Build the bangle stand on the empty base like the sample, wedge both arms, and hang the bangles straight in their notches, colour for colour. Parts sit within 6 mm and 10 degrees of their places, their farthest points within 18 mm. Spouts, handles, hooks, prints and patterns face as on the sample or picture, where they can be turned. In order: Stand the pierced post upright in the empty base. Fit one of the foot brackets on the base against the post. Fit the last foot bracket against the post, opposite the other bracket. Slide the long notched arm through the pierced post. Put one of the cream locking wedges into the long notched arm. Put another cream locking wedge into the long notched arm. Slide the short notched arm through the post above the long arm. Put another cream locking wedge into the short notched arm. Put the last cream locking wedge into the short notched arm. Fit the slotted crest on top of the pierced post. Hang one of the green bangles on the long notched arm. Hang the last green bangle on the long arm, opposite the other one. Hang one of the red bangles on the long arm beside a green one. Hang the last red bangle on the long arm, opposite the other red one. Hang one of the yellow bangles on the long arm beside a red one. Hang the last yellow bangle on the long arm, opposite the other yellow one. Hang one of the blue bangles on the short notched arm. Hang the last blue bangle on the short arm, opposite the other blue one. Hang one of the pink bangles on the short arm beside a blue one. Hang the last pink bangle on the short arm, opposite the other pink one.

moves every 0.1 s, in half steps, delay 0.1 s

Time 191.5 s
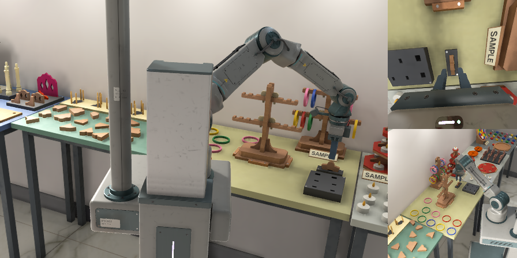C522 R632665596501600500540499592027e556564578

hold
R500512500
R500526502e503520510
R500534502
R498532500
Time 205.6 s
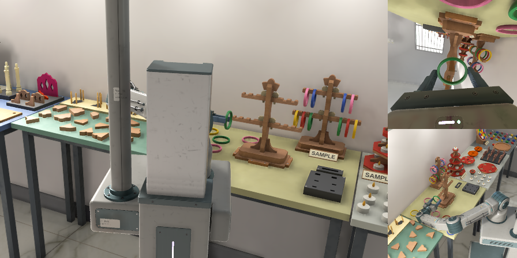C522 R538648638592500461538526589076e443614593

R531502486
R543500481
R550500477
R552500478
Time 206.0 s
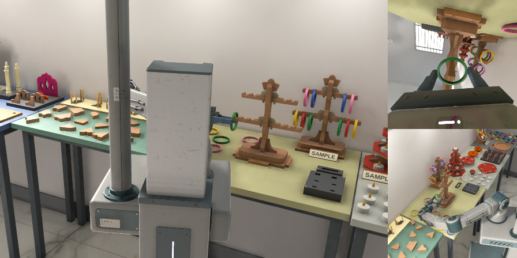C522 R546648635592500460538526589076e444614593

R550502477
R550500477
R548502479
R535506484
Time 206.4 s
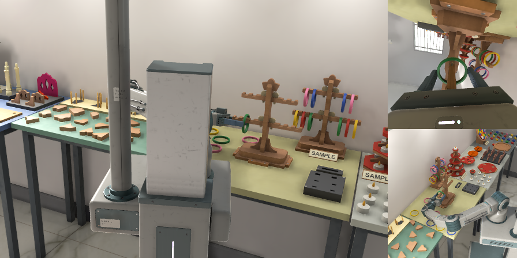C522 R556649630592500460538526589076e446615595

R521510491
R508514497
R502516498
R500512500
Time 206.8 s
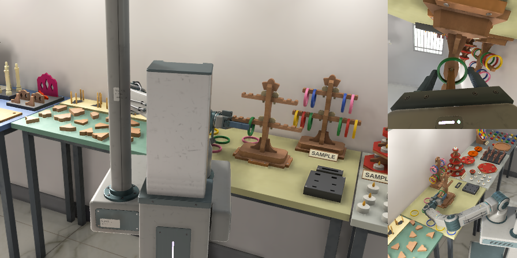C522 R560651629592500461538526589076e448616596

hold
hold
hold
R500500500500500500514
hold
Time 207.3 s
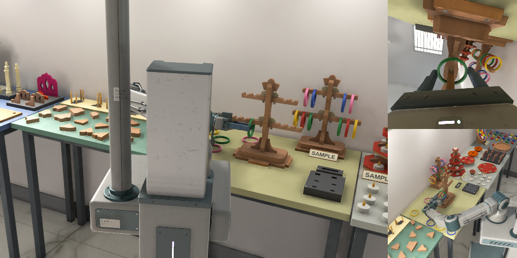C522 R560652629592500461538526589076e449617596

hold
hold
R492498503
R477498510
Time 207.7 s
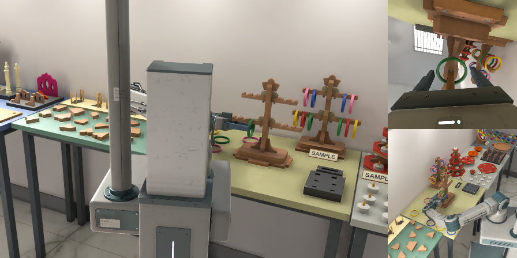C522 R560652629592500461538526589090e449617596

R459498517
R444496524
R440496530502498502500
R440500532503498508500
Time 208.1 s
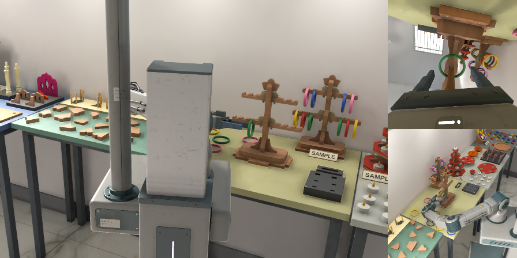C522 R553652632592500461538526589090e446616595

R449510535507496515500
R461520537511494521500
R475528542512492525497
R489530543514490527500
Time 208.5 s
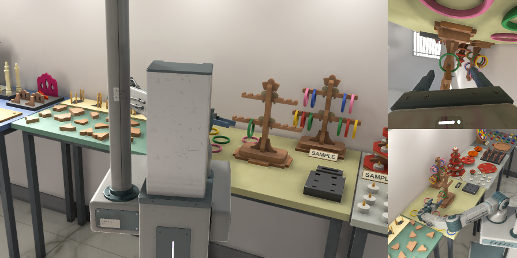C522 R541653639593511464533525591090e444611594

R495532544516488529500
R497530544516486529500
R495530548516484529500
R493528550516484529500
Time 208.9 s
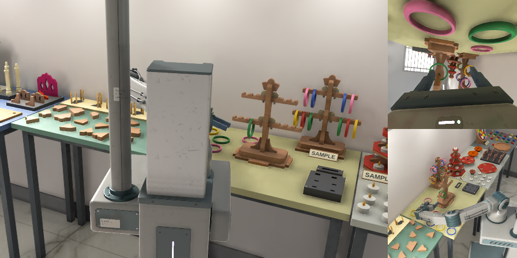C522 R540660648591533474520520596087e447603595

R491526549516482529500
R487528547518482529500
R487528539518482527500
R492528532516482525500
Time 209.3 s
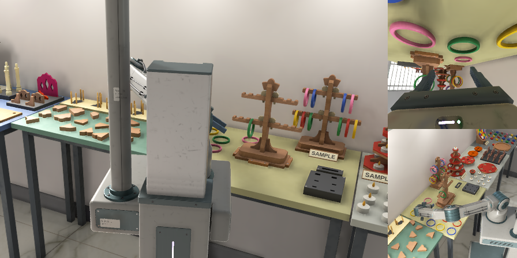C522 R537666659584553490505511599087e450595597

R494524522515484521500
R499516510511488515500
R500510504507492509500
hold
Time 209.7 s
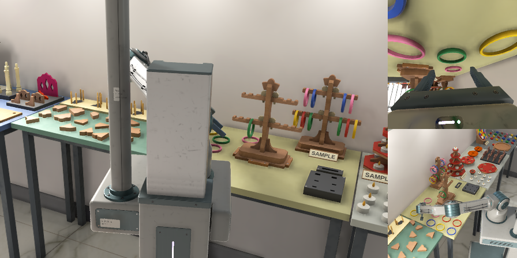C522 R536671664575566505493501600087e452588597

hold
hold
R502512500
R502524500
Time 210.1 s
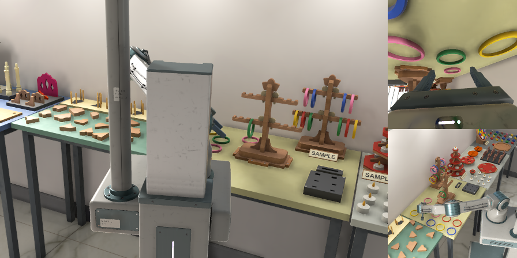C522 R536671664574567507491499600087e452587597

R500530498
R500526498
R500522498
R502516500
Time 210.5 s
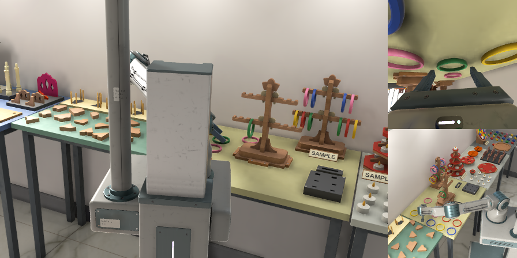C522 R536677664574567507491500600087e452590598

hold
R500502500
R500500502500500500496
hold
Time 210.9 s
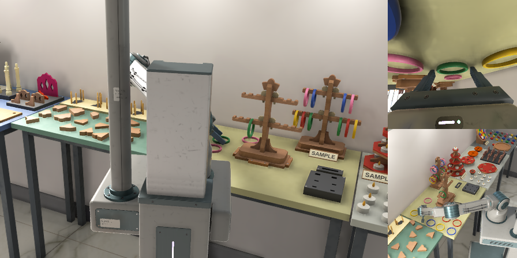C522 R536679664574567507491499600085e453592598

R500500500500500500496
hold
R500500500500500500496
hold
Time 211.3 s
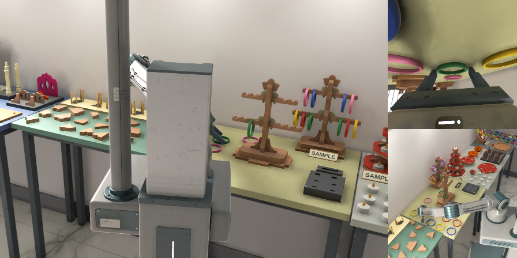C522 R536679664574567507491499600076e453592598

R500500500500500500496
hold
R500498500500500500496
R500484500
R500470498500500504500
R496466496501502512500
